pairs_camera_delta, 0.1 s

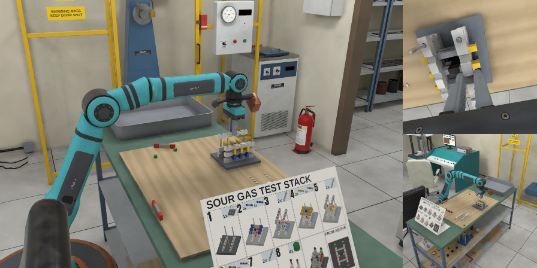R 137 -11 1620, 0 92 39, -42 -36 83, 13. Base. Camera 758, 1 -92 -39

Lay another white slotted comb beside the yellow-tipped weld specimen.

position x=+0 y=+23 z=+10 rotation rx=+0.0 ry=+0.0 rz=-0.1 grip=-13 | base forward=+0 left=+0 turn_left=+0.0
